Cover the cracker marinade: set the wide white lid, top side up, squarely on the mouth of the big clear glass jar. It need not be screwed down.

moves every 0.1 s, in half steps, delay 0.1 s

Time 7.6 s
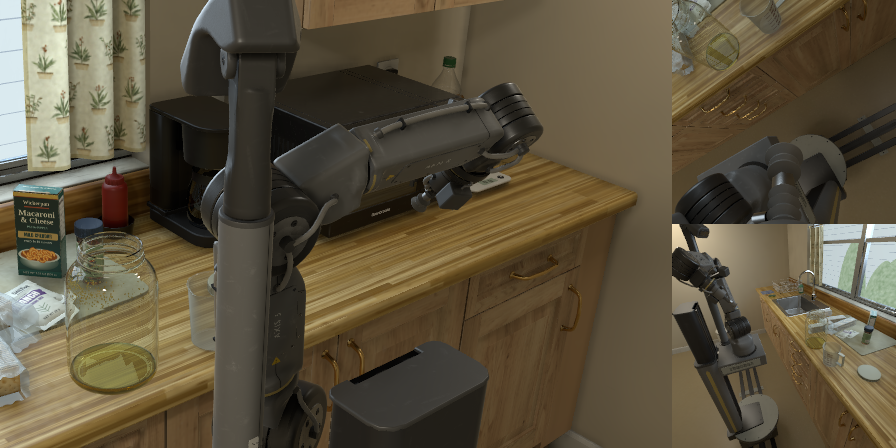C525 R536635555459579546587520544040e486610483

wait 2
Re492498510
hold
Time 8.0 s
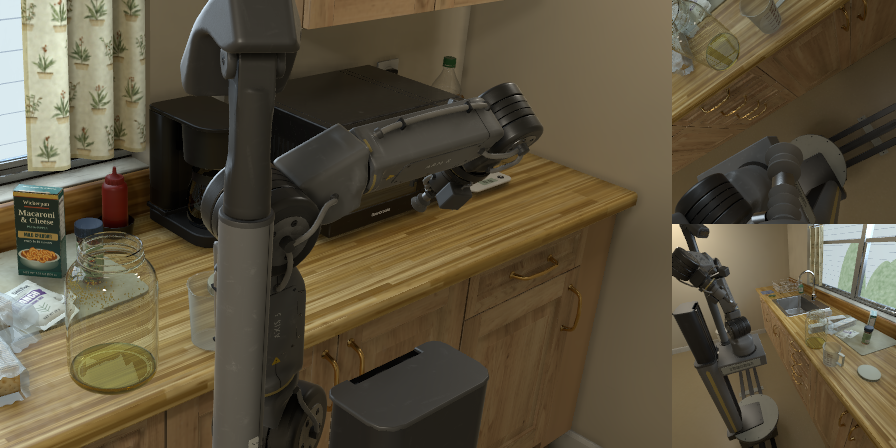C525 R536635555459579546587520544040e486610483

hold
hold
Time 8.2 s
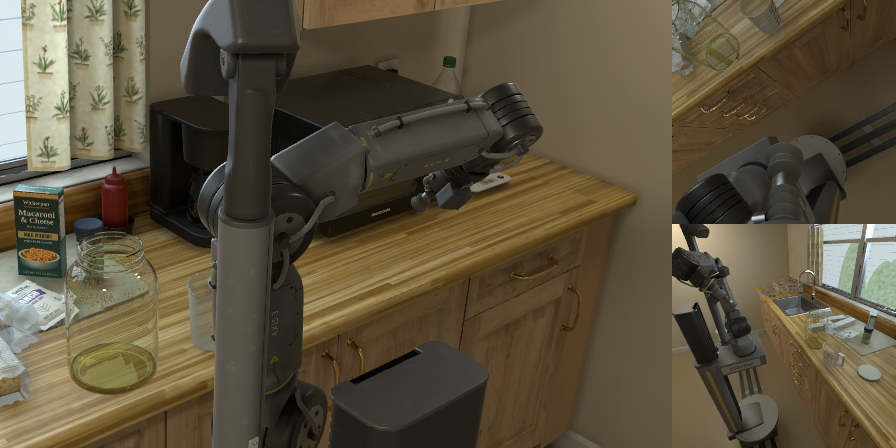C525 R536635555459579546587519544040e485610485

hold
B500494500
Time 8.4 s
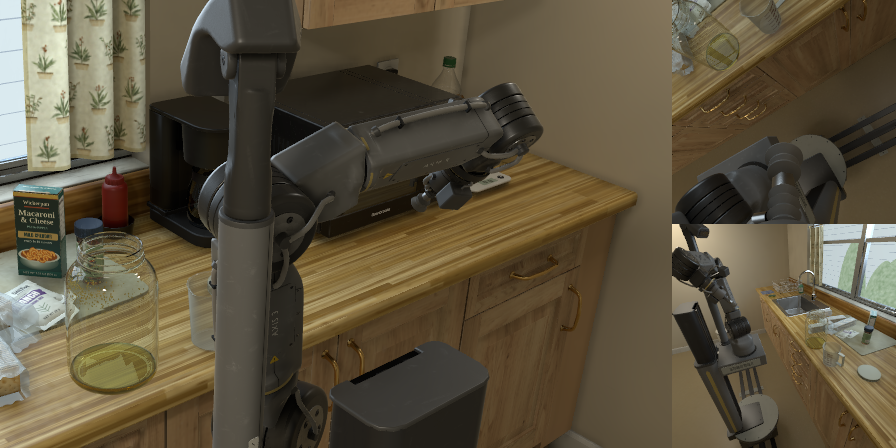C525 R536635555459579546587519544040e485610485

B500482500
B500467500
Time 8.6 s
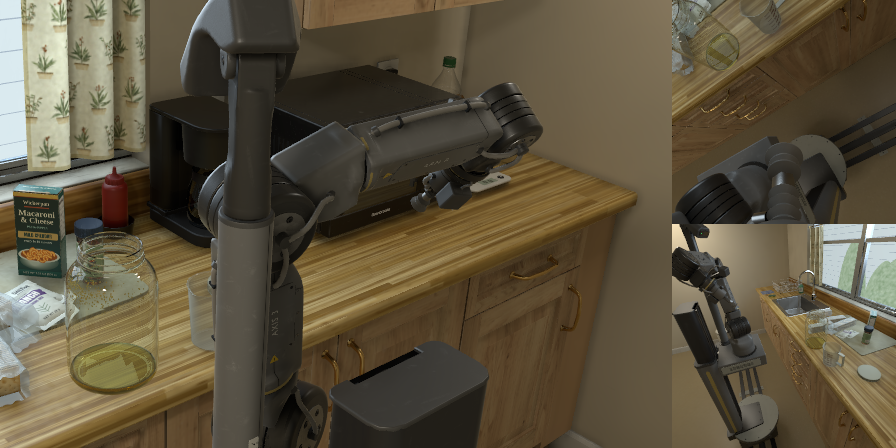C525 R536635556459579546587519544040e485610485

B500454499
B501446499
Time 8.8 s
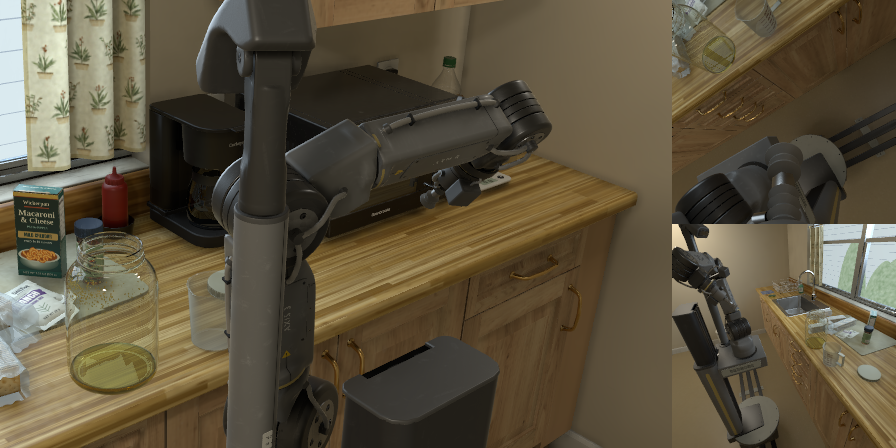C525 R541635560459579546587519544040e490610490

B501443499
B500443500
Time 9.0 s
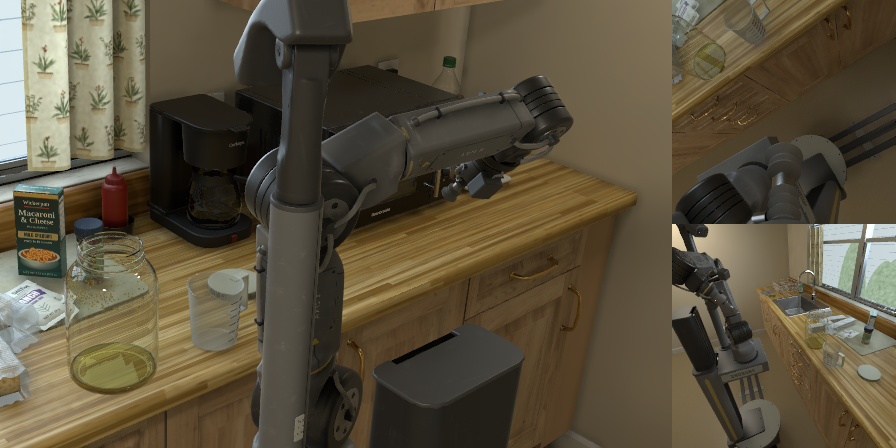C525 R550635569459579546588519544040e498610498

B500449500
B501458500
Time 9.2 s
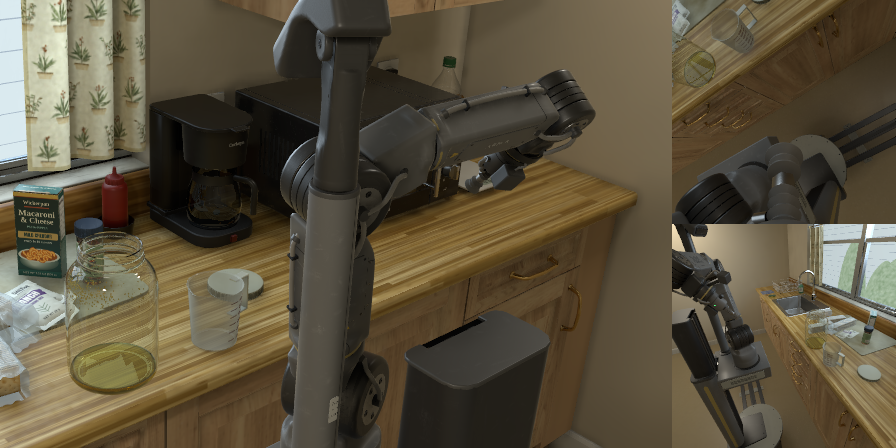C525 R559635577459579546588520544040e508610507

B501471499
B500485500
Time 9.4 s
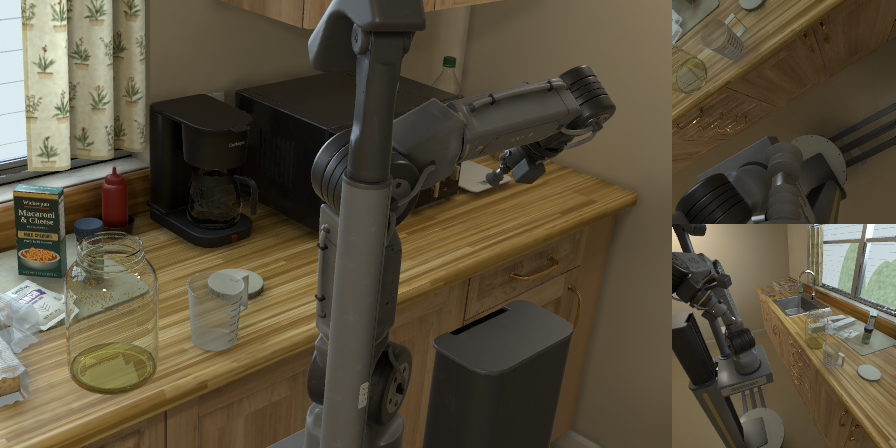C525 R567635585459579546587520544040e515610514

hold
hold
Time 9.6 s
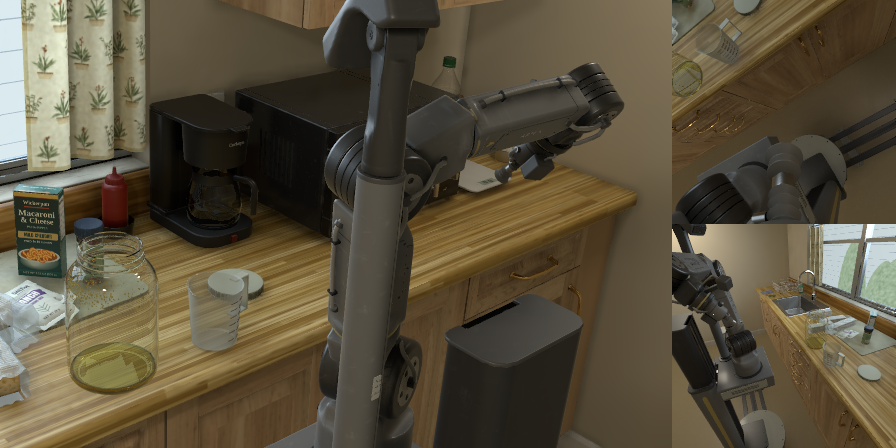C525 R569635587459579546588520544040e518610517

hold
hold
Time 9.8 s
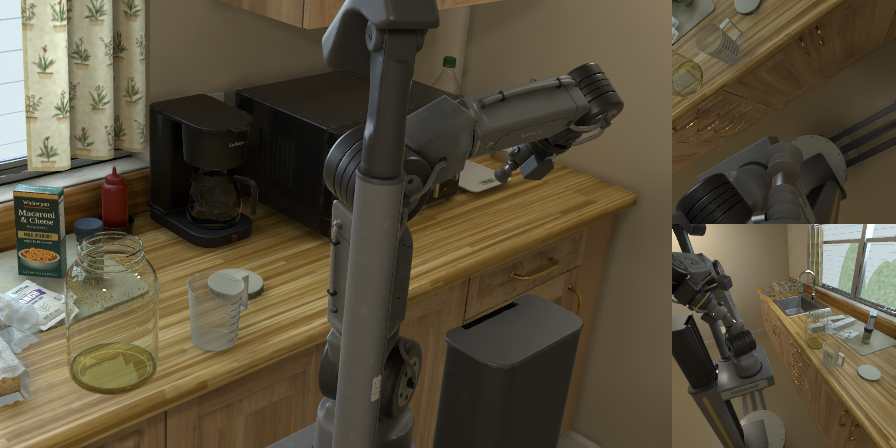C525 R569635587459579546588519544040e518610516

hold
hold
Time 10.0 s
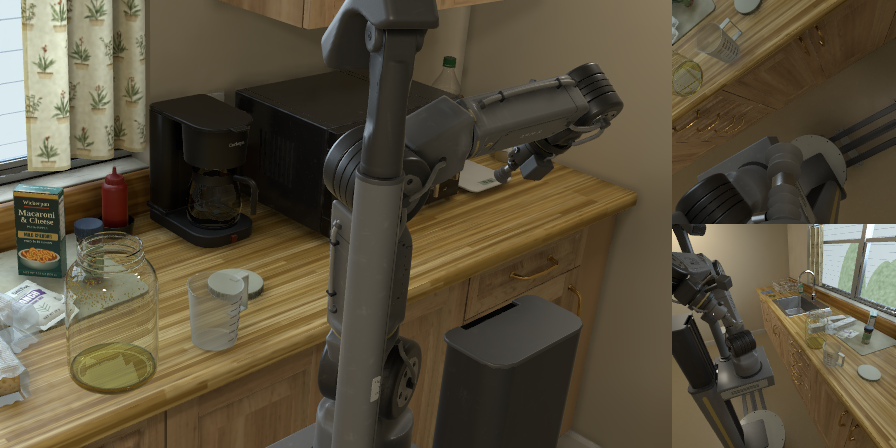C525 R569635587459579546588520544040e518610516

R485504516499500496500
R467510533500498492500
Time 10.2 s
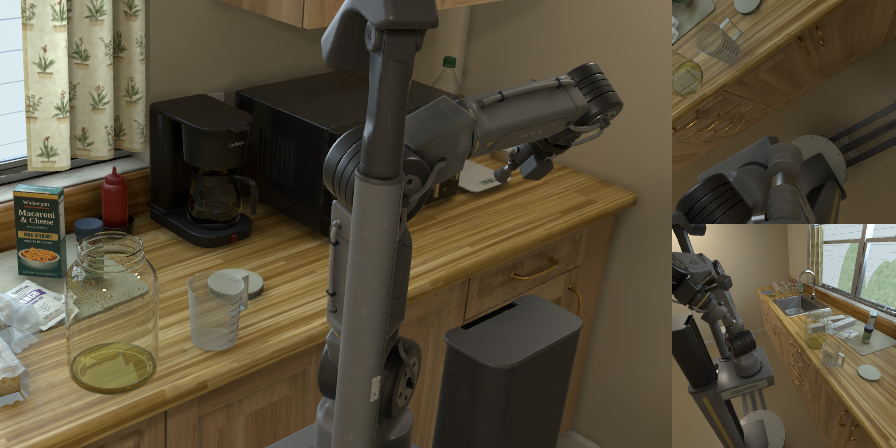C525 R569635587459579546588520544040e518610516

R449516550501496487500
R439520561500496484500e475504498
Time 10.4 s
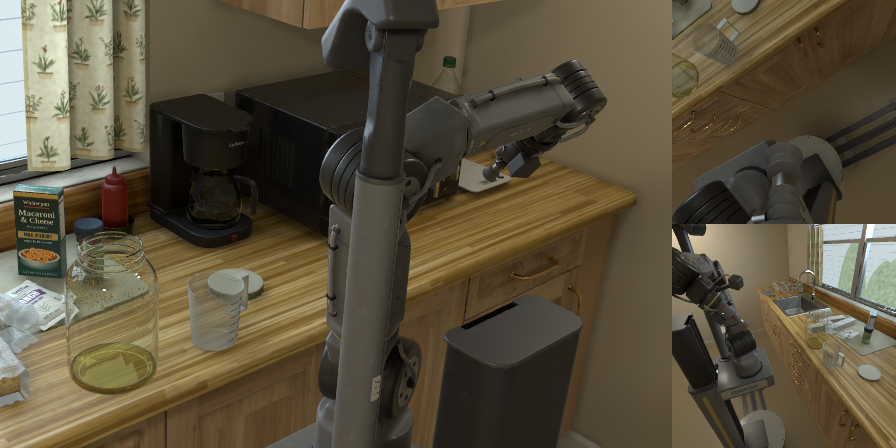C525 R564636592462581545588516545040e517611515

R433526568499494480500e474502502
R429530571499494478500
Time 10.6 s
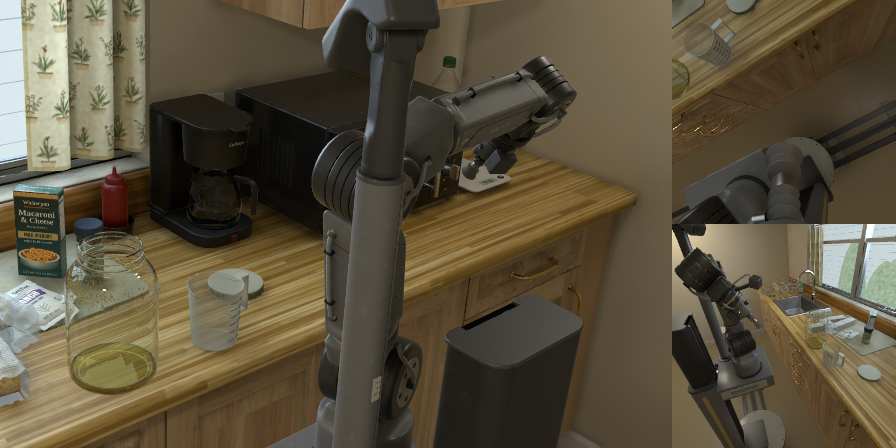C525 R557639599467583544588510547040e514611514

R431532569501492477500
R431534569501490477500
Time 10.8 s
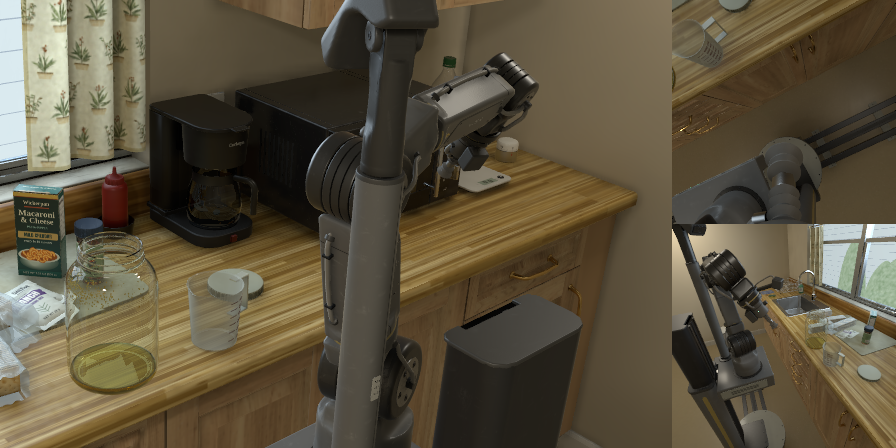C525 R549642607473586543587502549040e513611514

R429534571501490477500
R431536571501490479500
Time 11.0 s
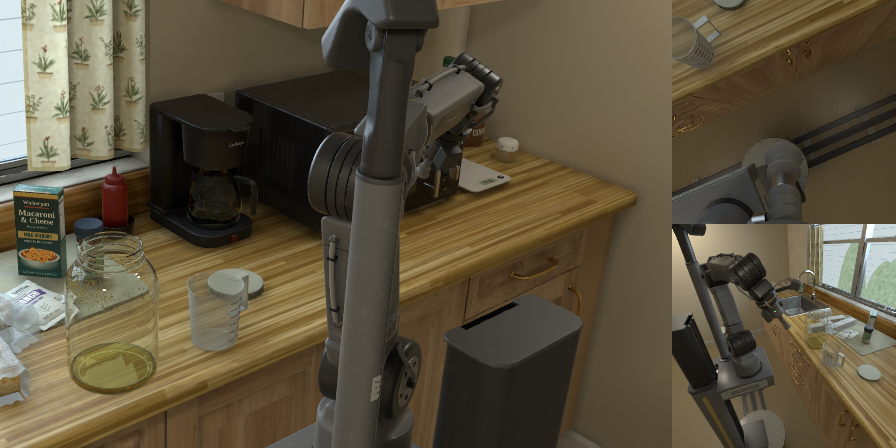C525 R541646614479588542585495553040e513611515

R431538569501488479500
R433542568500486482500
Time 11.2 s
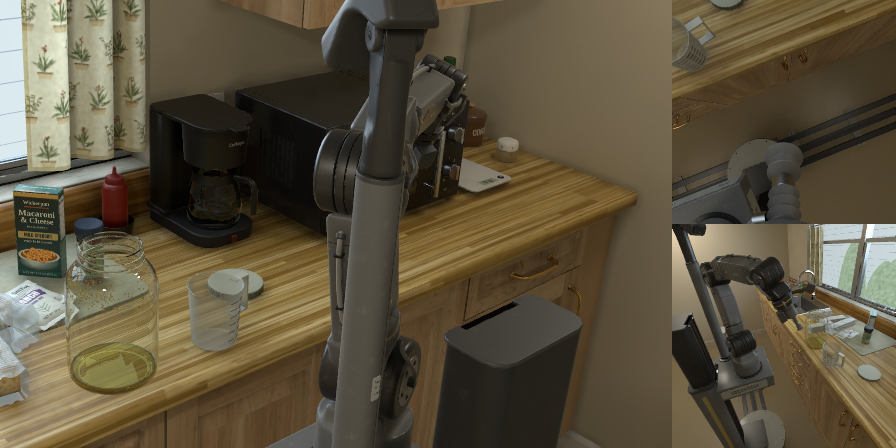C525 R533650622485590542582488556040e513610518

R433542568500486484500
R432544566500486484500
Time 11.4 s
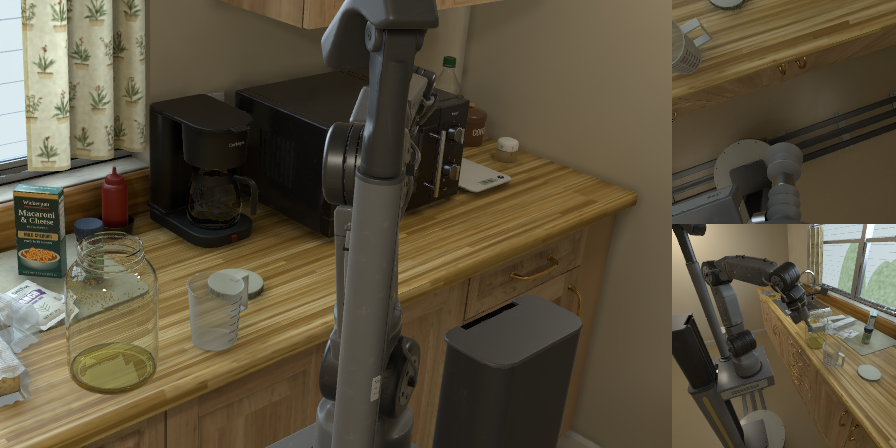C525 R526655630489591540578483561040e515609522

R434546566500486485500
R434546566501484489500
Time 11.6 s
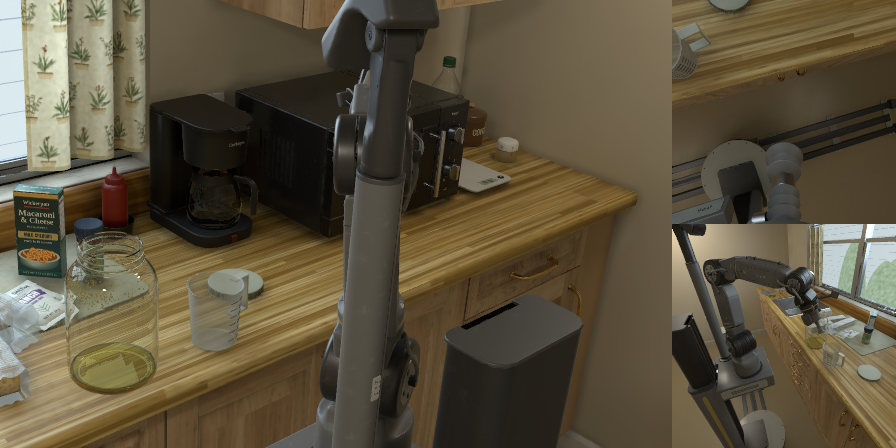C525 R518660637493591540573478565040e517608528

R436548565502482491500
R436550565502482493500
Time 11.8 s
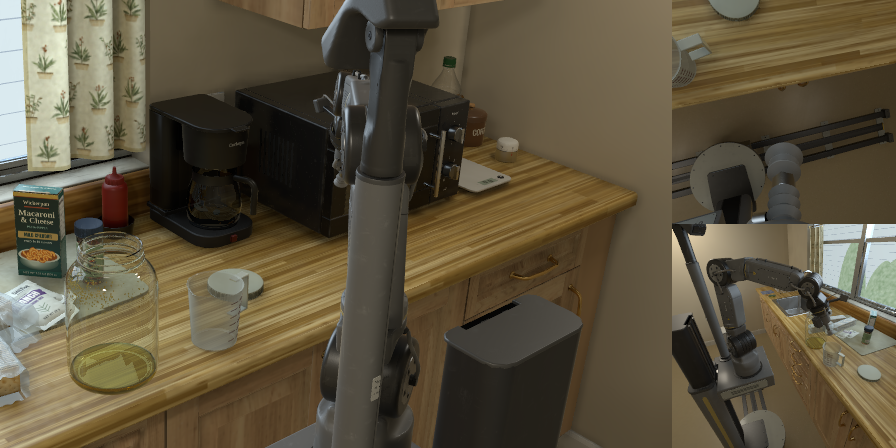C525 R511665644494592540568475569040e519607536

R436552565503484497500
R435554563502484500500
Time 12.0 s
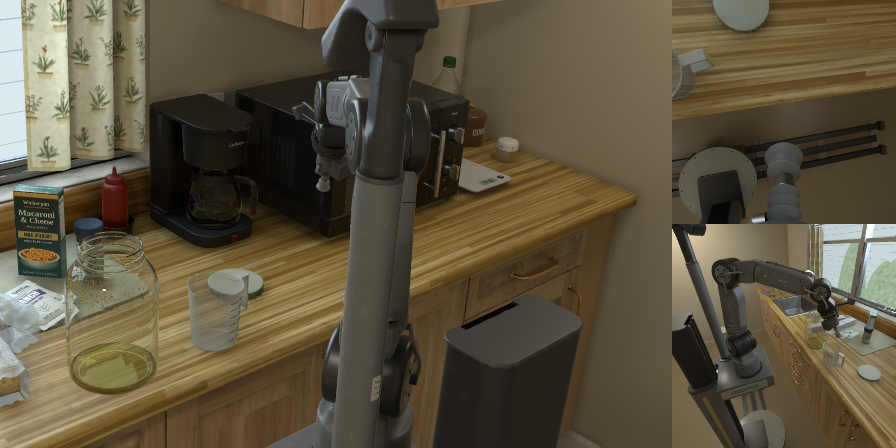C525 R503671652493592540562473574040e522607545

R437556561502484500500
R439558563503484497500
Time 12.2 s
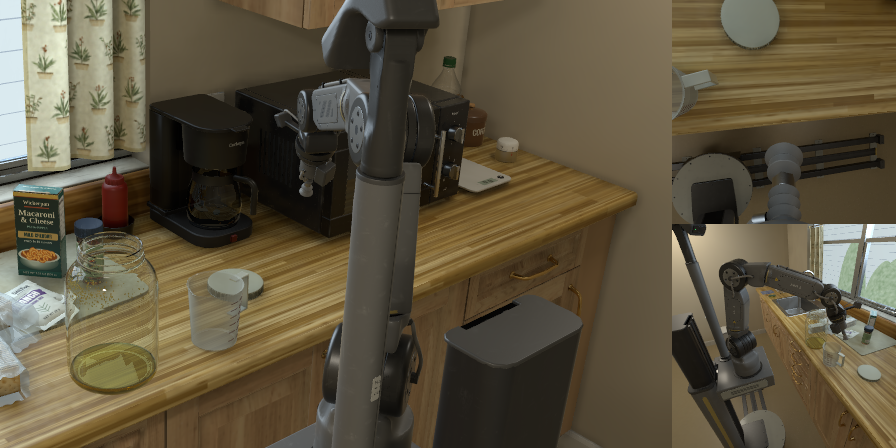C525 R496677658491591539557473577040e524609555

R439558561503484497500
R441562560504486499500
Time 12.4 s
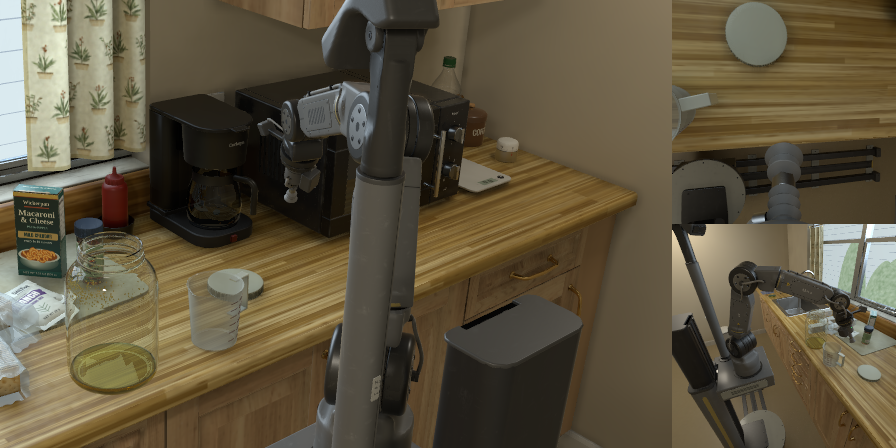C525 R489684665489591540552471580040e524612565

R443564560498488499500
R444566557490488494500
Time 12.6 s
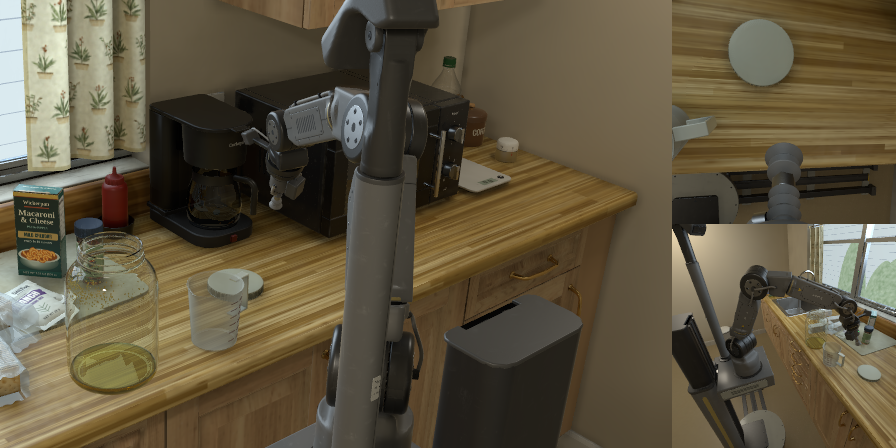C525 R482691672488591540548471583040e523616575

R446570555482488492500
R449574552475490492500e469586600
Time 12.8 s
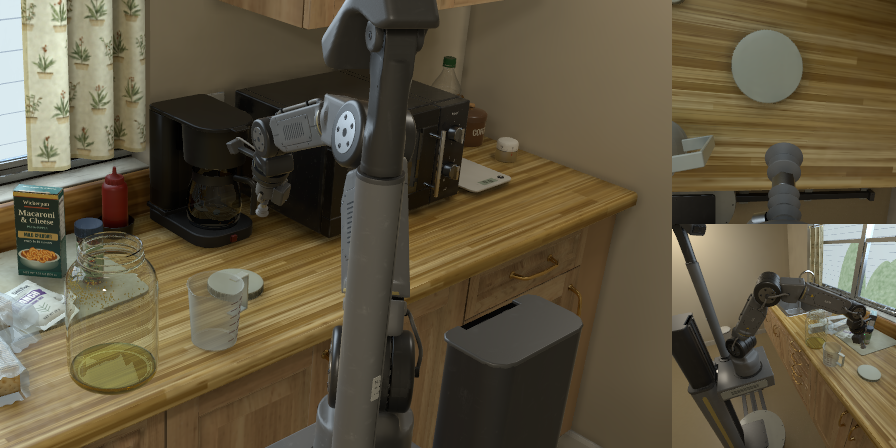C525 R476698678489593534543474586040e520622585

R450578549473494490500e462602596
R456582546472496488500
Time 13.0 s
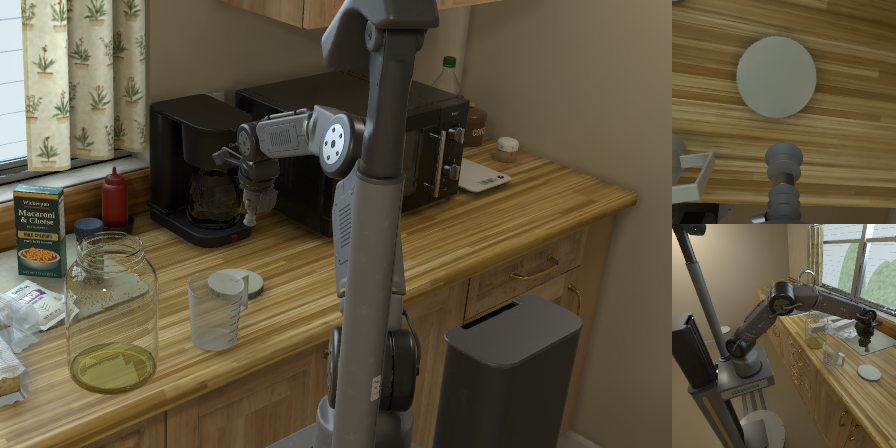C525 R470706684491597524539482590040e517631596

R464580538475498490500
R472574528478500493500
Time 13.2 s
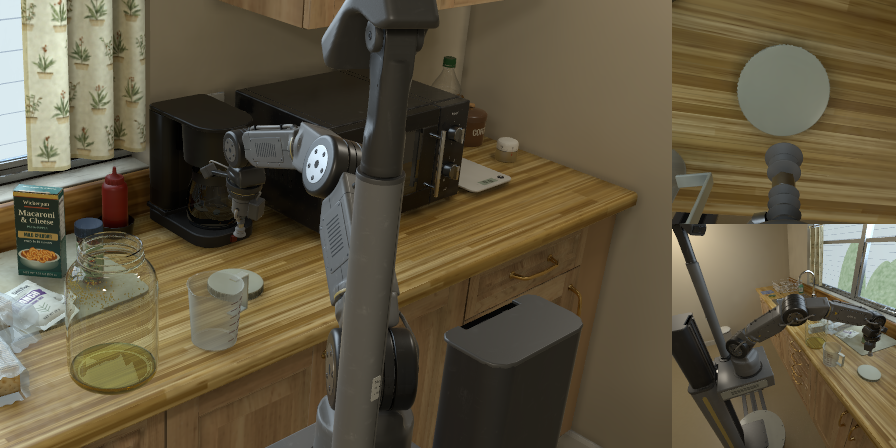C525 R465716688496599513538490592040e511644606

R482564519484500496500
R489554513489500497500
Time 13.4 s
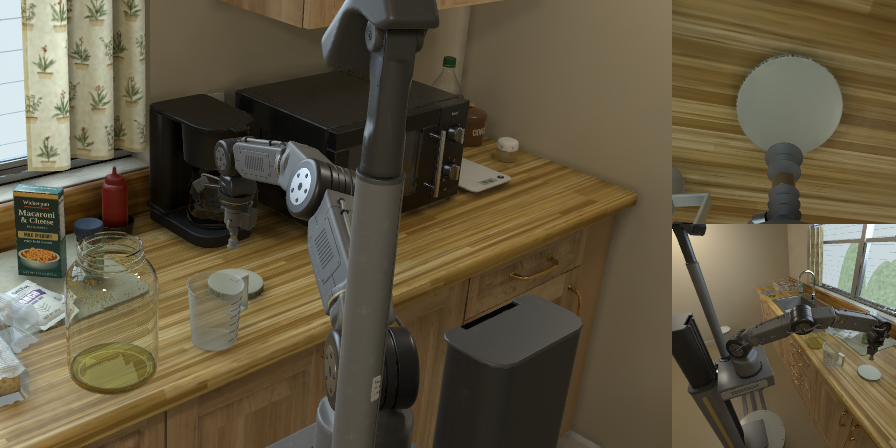C525 R462724691498600505538497593040e505657612

R495536505493500498500
R499524502
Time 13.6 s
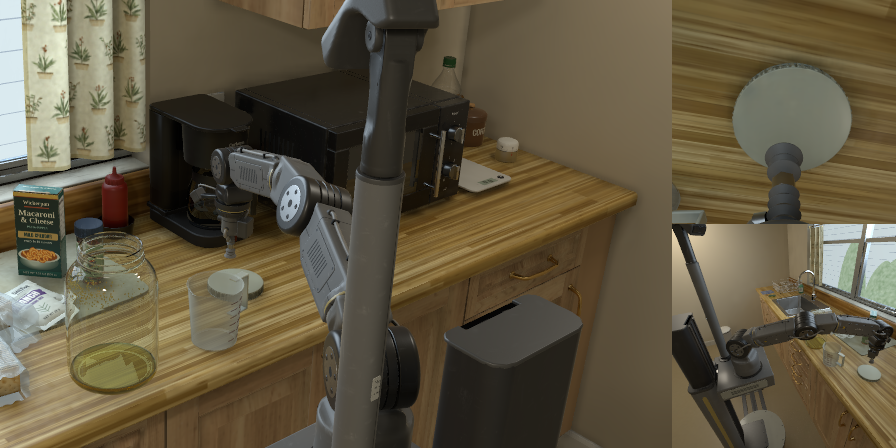C525 R462728692499600501537499593040e501665614

R500512500500500498500
hold
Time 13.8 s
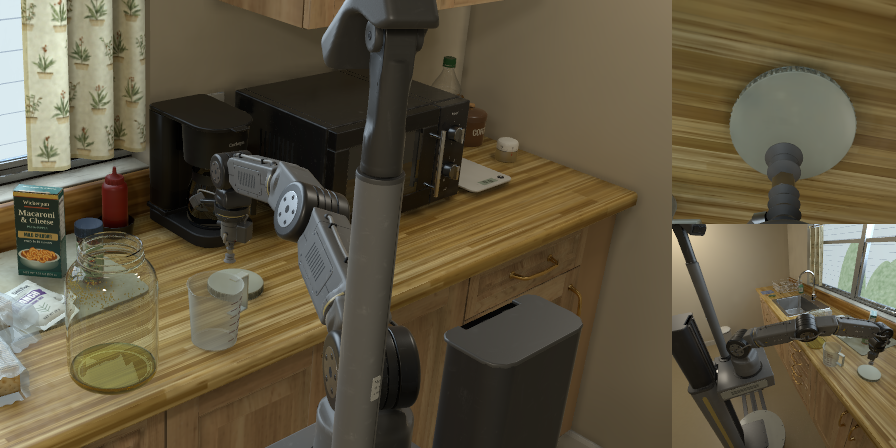C525 R461731692500600500537500593040e500668615

R500500500500500500500
hold
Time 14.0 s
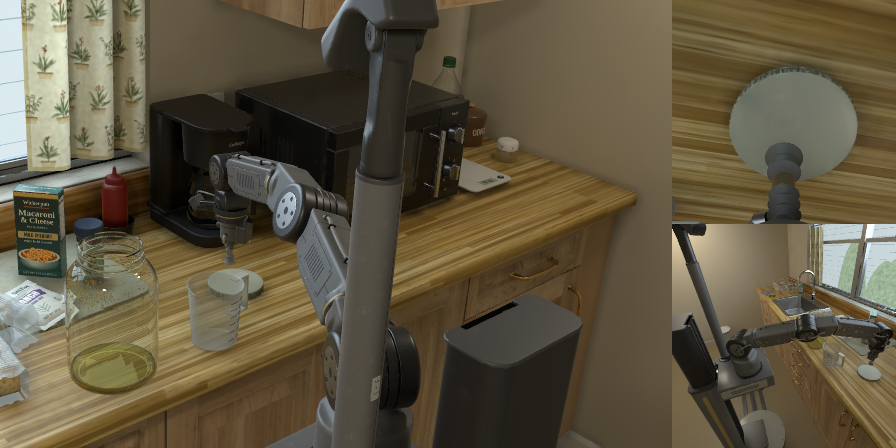C525 R461731692500600500537500593040e500669615

R502502501
R509518502
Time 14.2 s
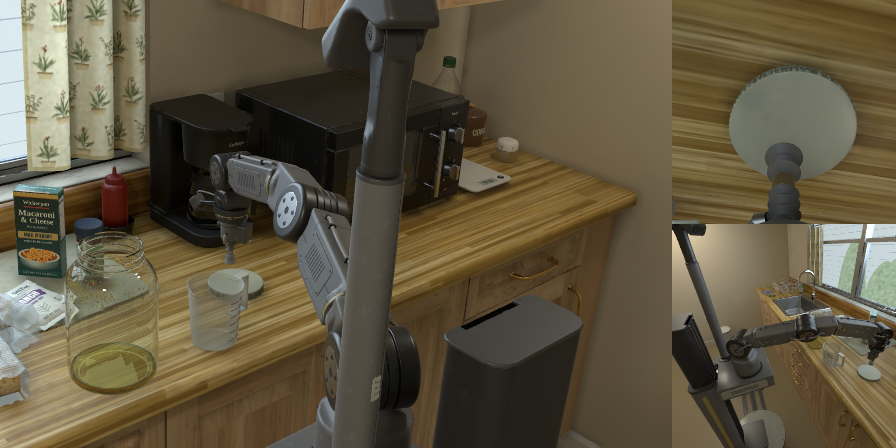C525 R462731692500600500537500593040e500669615

R516534500500500500460
R516536500
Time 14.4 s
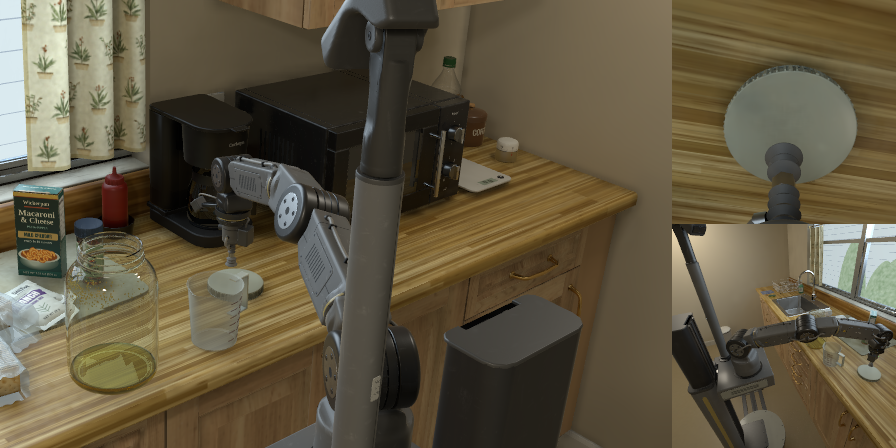C525 R463734692500600500537500593040e501669615

R513532501
R506528500
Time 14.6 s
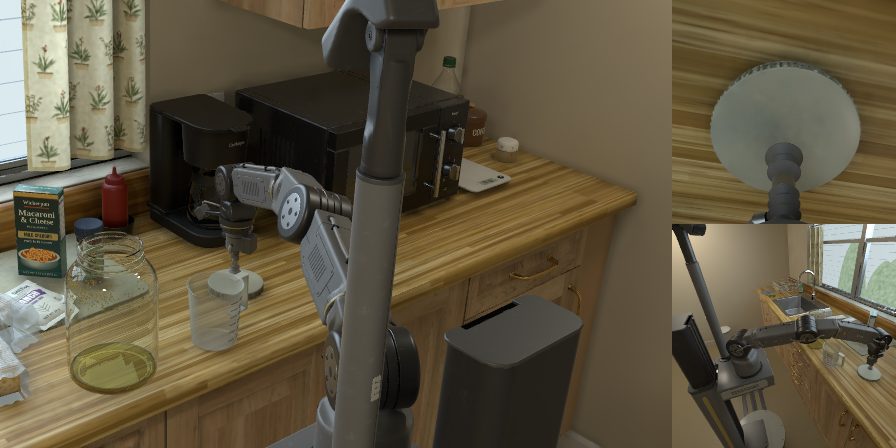C525 R464738692500600500537500593040e502670615

R502522500
R500516500
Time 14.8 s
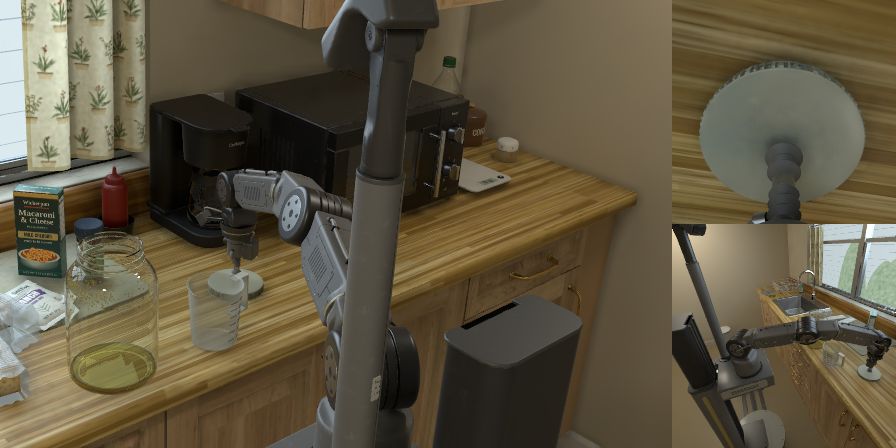C525 R465741692500600500537500593000e502671616

R498510500
R500506500
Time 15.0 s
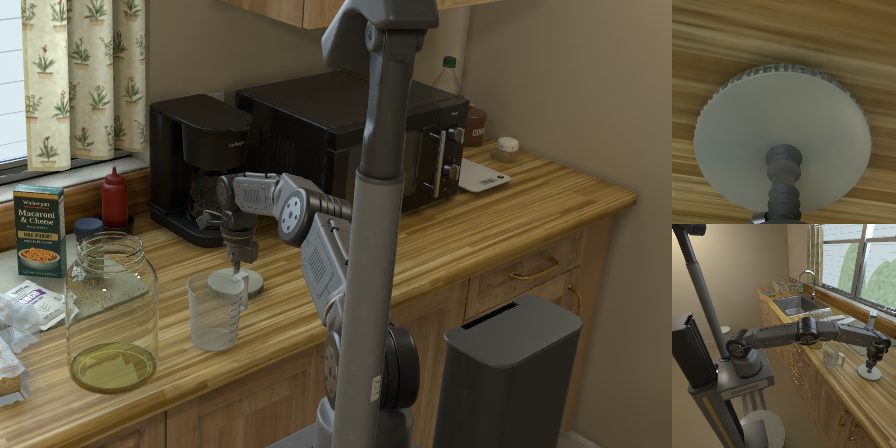C525 R465742692500600500537500593000e502672616

R500502500
hold
hold
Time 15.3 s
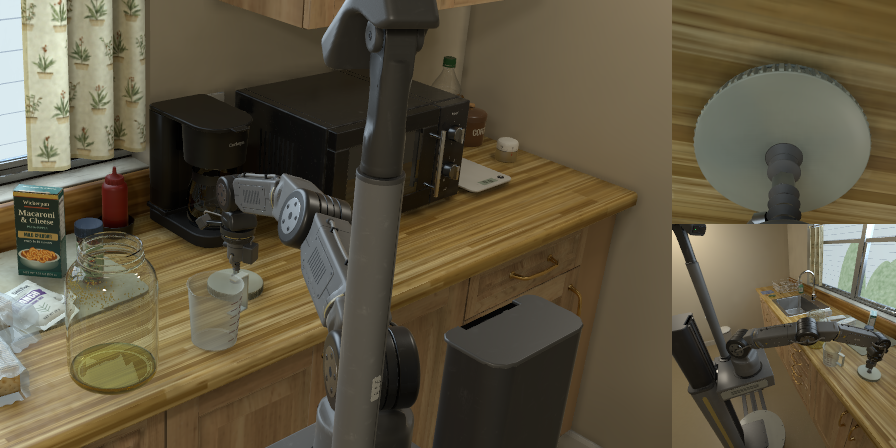C525 R465743692500600500537500593000e502672616

R500484498
R500464498
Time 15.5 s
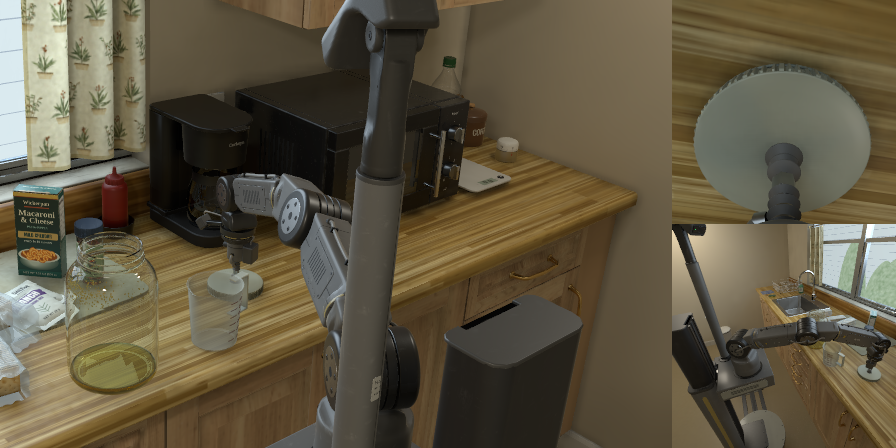C525 R465742692500600500537500593000e502672616

R497440495507498502500
R494422491514494505500e527420477
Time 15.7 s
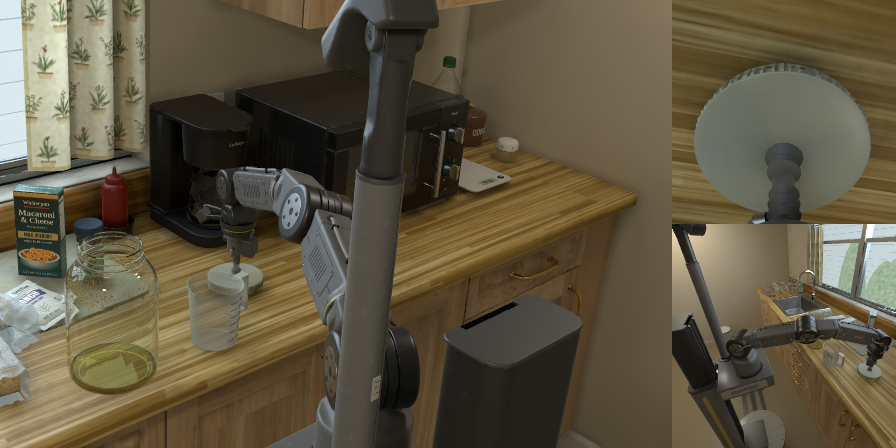C525 R465739692500600500537500593000e502670615

R492408484520490507500
R490406478527490510500
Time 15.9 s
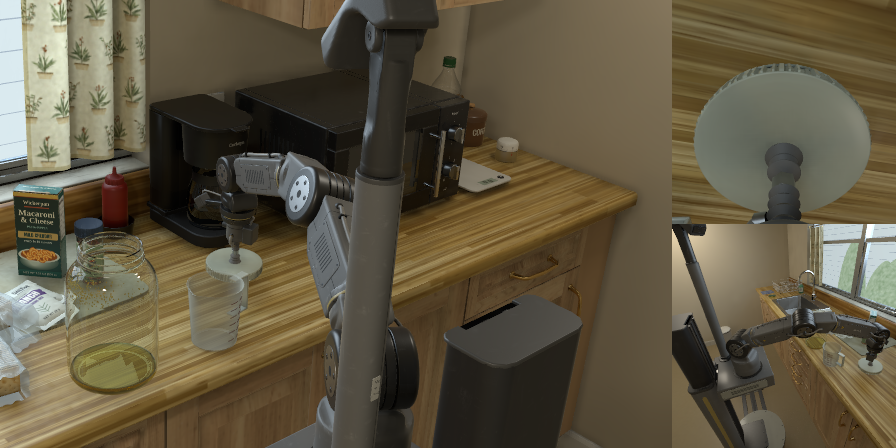C525 R464728691497600507534494594000e505661613

R485408473530490511500
R484412467530488511500
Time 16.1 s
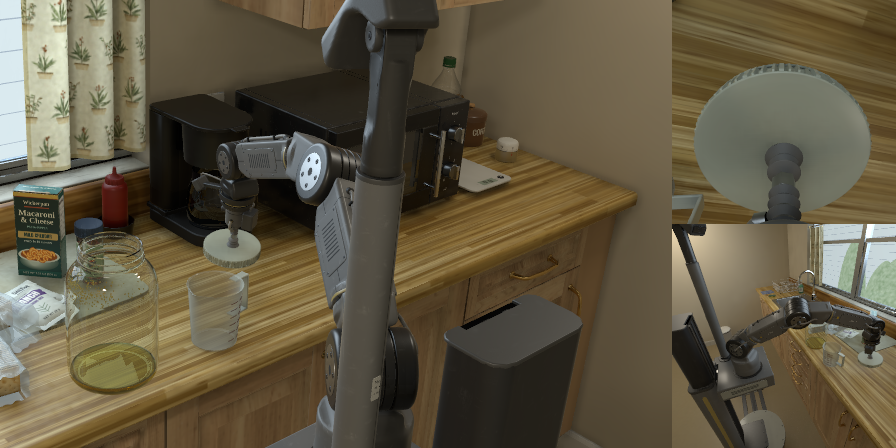C525 R463720689494599515532487594000e509649608

R478414462527486510500
R474414455525486508500e521428435
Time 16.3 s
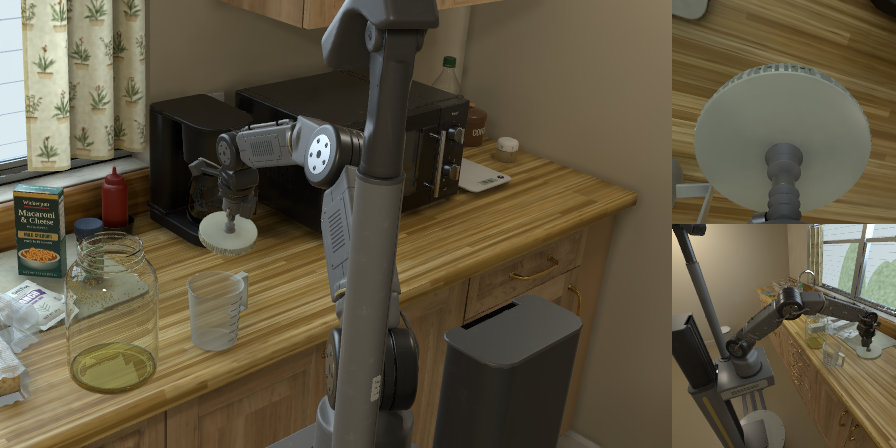C525 R461708684488595529527475593000e511638601

R471418450518484506500e518440438
R470424446511484501500e511452444
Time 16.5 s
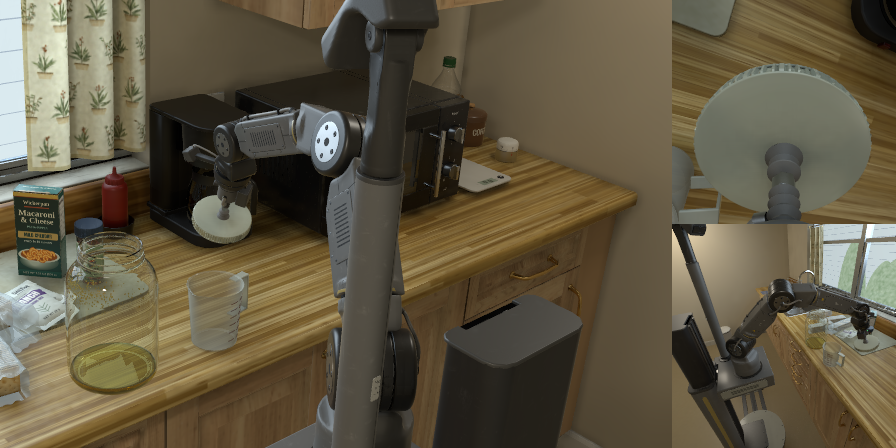C525 R459701680484592535524469592000e514630594

R467428440504484499500
R463432435501484498500
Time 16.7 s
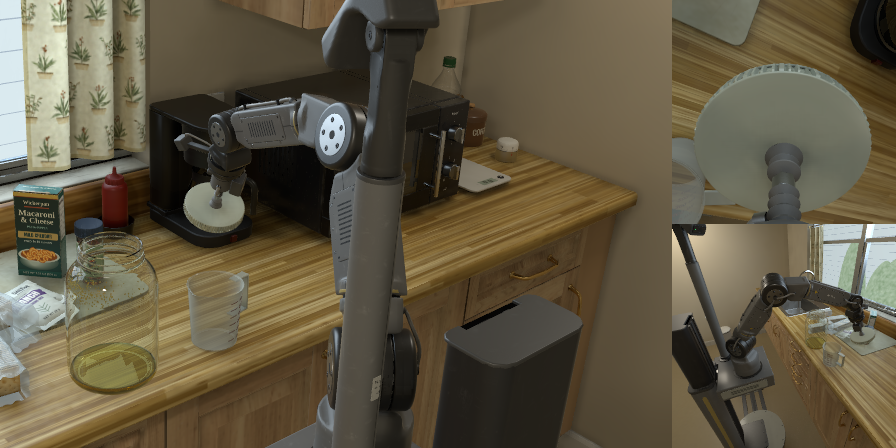C525 R454690672480590538518465592000e515624587

R462440429500484498500
R459446428498482499500
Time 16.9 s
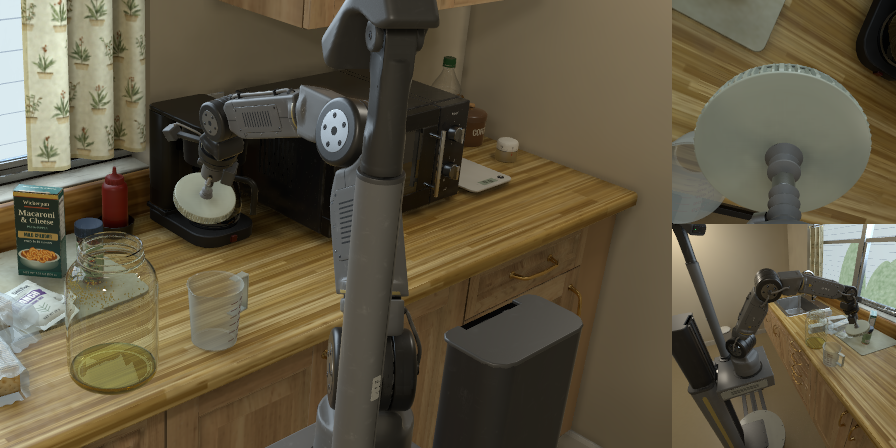C525 R450683665479590538512464593000e515620582

R456452424498482499500
R455458420498484499500
